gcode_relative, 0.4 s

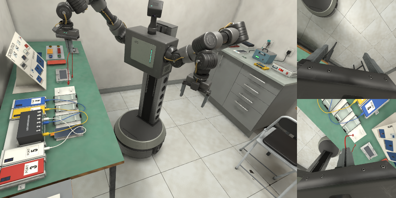R 568 -199 329, 0 0 -100, 58 -81 0, 2. L 366 515 273, 0 0 -100, 0 100 0, 110. Base. Camera 1096 705 765, -68 -42 -60, -60 79 14

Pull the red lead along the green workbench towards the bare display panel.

T1 G91 G1 X0.5 Y0.7 Z0.1 A0.0 B0.0 C0.0 S0.3
